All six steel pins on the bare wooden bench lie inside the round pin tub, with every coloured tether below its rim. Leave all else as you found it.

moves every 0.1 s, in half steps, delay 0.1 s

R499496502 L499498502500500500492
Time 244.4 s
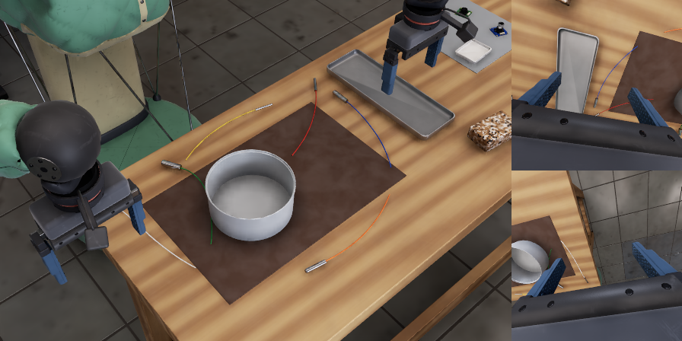C549 R444676367500600500423500436110e322638399 L566697478500600500423500436110e583656603

R499496502 L493502507
L482512517500500500471
L463530531
L444546544500500500474
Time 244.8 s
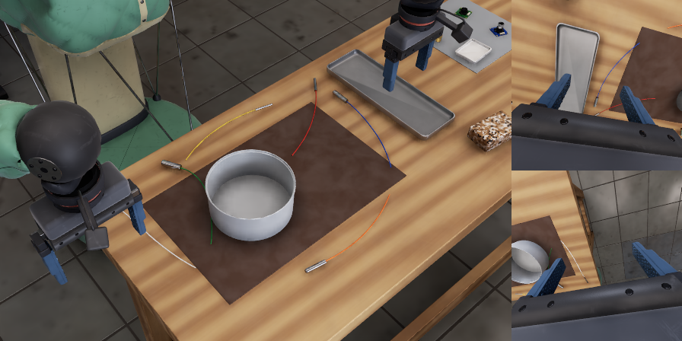C549 R444676367500600500424500436110e322638399 L564699480500600500423500436080e583657604

R501496503 L431560557
L423566564500500500474e499526538
L419570564
L425562558499500502490
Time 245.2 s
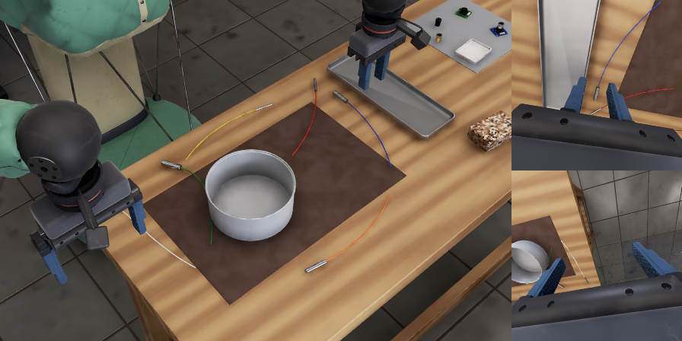C549 R444676367500600500423500436110e322639399 L549712492501600500423501436033e583662612

L437554552
R499498502 L458536537
L474520521
hold
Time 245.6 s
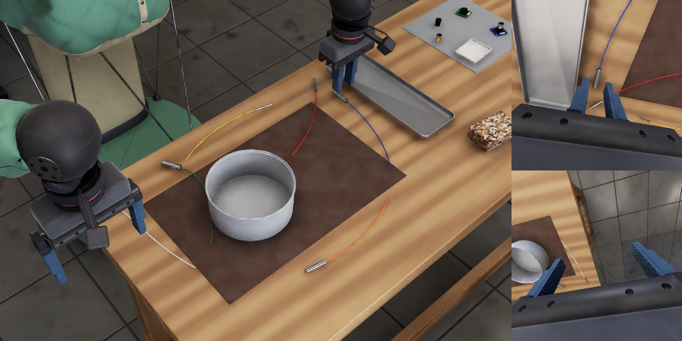C549 R444676367500600500424500436110e323639399 L538722501500600500423500436025e582666619

hold
hold
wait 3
L498496503
hold
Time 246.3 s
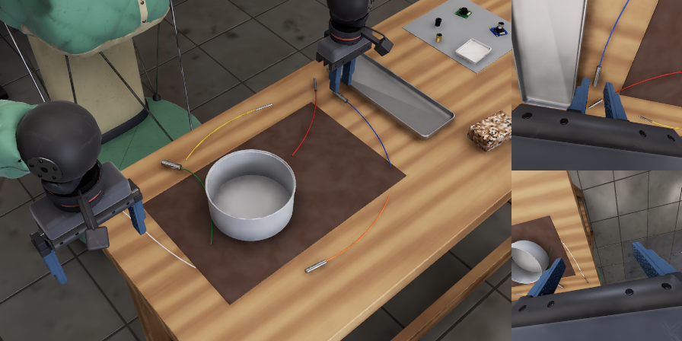C549 R444676367500600500424500436110e323639399 L537722501500600500423500436025e582667619

hold
hold
L502498501
L502502501500502500500
L503506499
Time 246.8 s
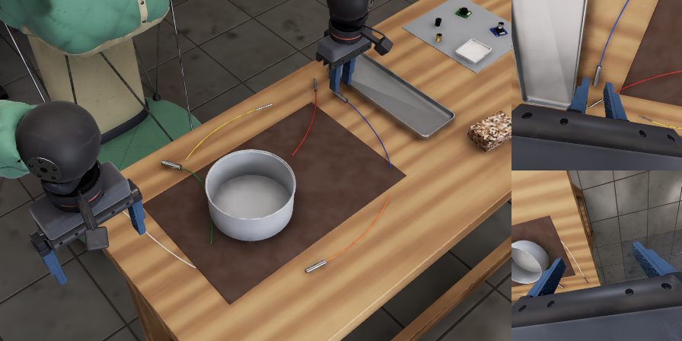C549 R444676367500600500423500436110e322639399 L538722501500600500423500436025e582667619

L501508498
L501508498
L502508501
L502508501
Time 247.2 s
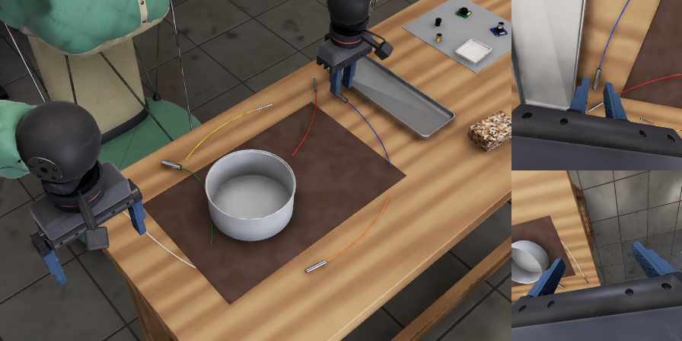C549 R444676367500600500424500436110e322639399 L538724501500600500423500437025e582668619

L502508501
L500508500
L500508500
L499508502
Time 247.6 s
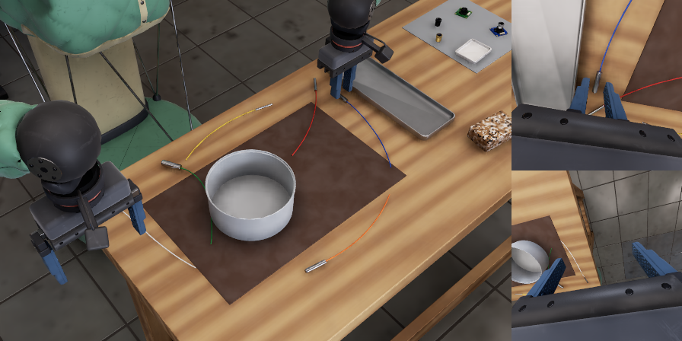C549 R444676367500600500424500436110e322639399 L538726500500600500423500437025e582669619

L501510503
L501510503
L499510502
L499508502
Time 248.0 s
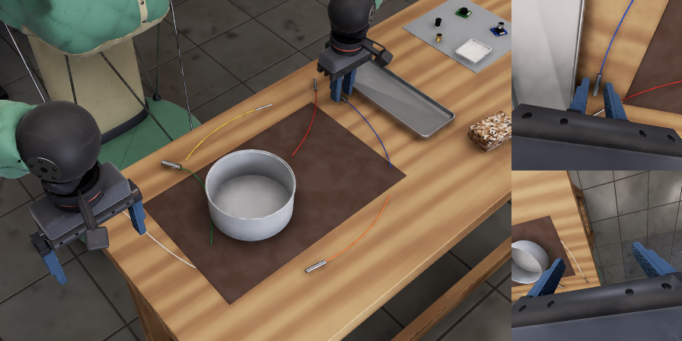C549 R444676367500600500424500436110e322639399 L538729500500600500423500437025e582670619

L499508502e499502490
L499508502e499502490
L499510502e499504490
R499498502 L499498502
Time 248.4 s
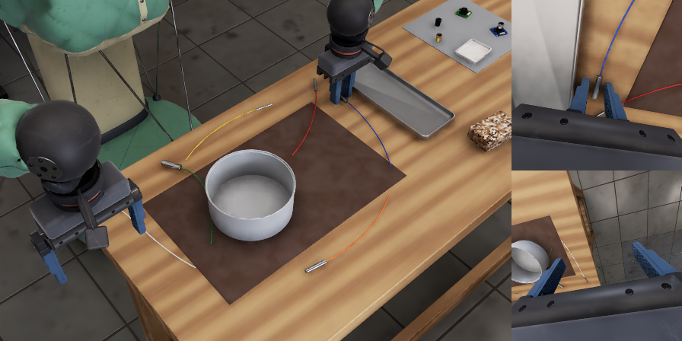C549 R444676367500600500424500436110e322638399 L538730500500600500423500436025e582670619

hold
hold
hold
hold
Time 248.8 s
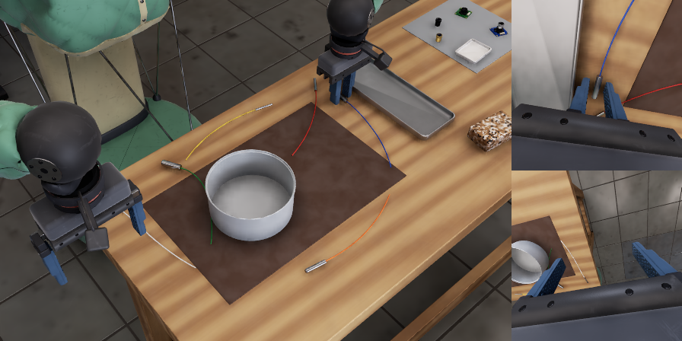C549 R444676367500600500424500436110e322638399 L538730500500600500423500437025e582670619

hold
L499498502500500500475
hold
hold
hold
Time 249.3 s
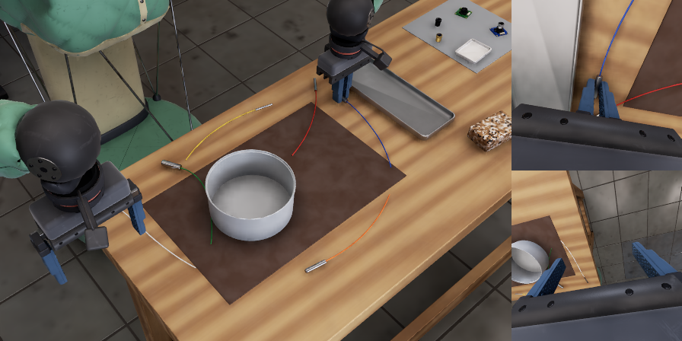C549 R444676367500600500424500436110e322638399 L538730500500600500423500437009e582670619

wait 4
L501484503498500499500
L501464503497500498500
L500432500494500494500
L497410501493500493500
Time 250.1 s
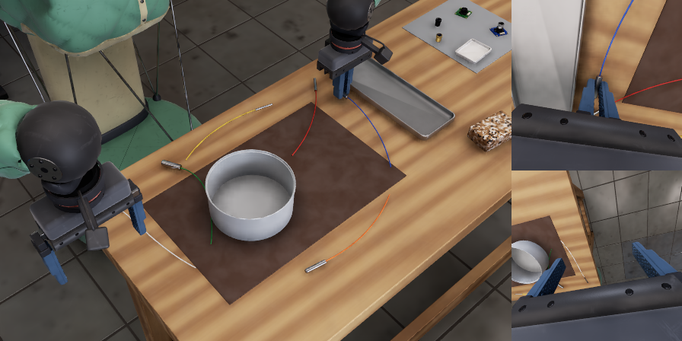C549 R444676367500600500424500436110e322638399 L538726500501600498423500436009e582669620

L496398499491502492500
L491398492492508494500e504462491
L471414471497522498500
L448436451502540501500
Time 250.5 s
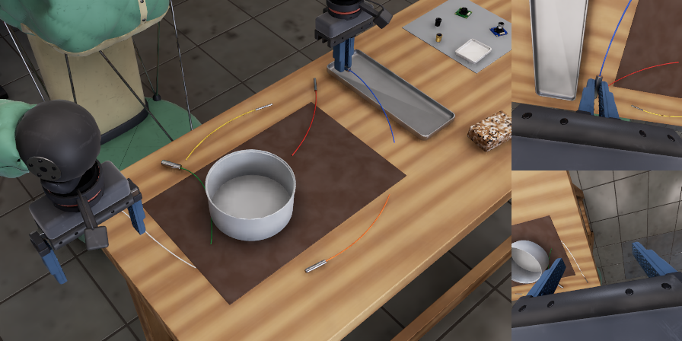C549 R444676367500600500423500436110e322638399 L537706499506600493420500440009e582662620

L427460432508556503500
L415472419511566505500
L409478413514570504500e490490345
L415480419512566503500e482490354
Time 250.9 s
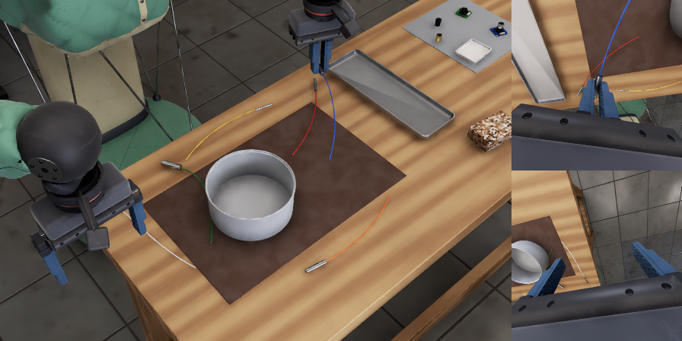C549 R444676367500600500424500436110e323638399 L522698484501600497403500476009e583658599

R498494503 L435484440509550501500e482494387
L455488463504534501500e483498424
R501494506 L479494484503518499500
L495496497500506500500
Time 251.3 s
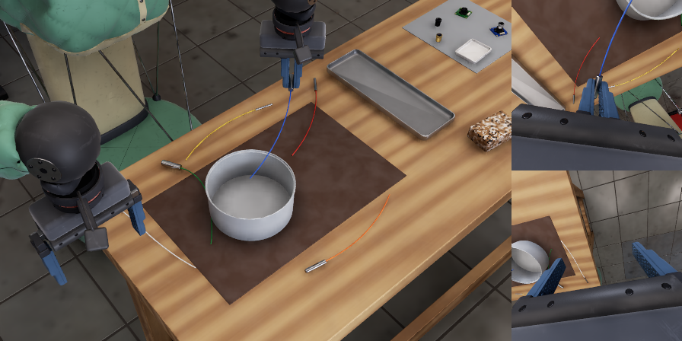C549 R444676367500600500424500436110e322638399 L510696473500600504400500509009e579655576

hold
L501498503
hold
R499496502 L499498502
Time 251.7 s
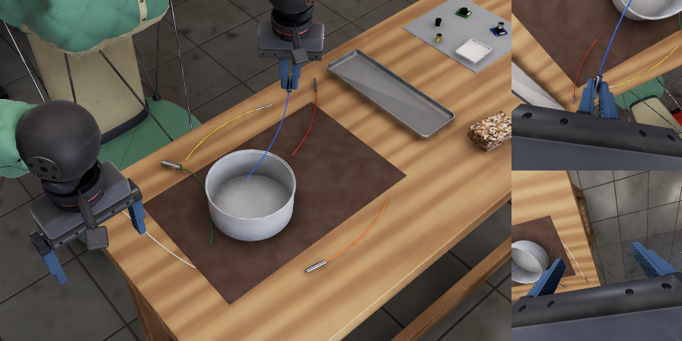C549 R444676367500600500423500436110e322638399 L510696472500600504400500510009e579655575

hold
hold
L494508491503500499500
L486524474508500498500
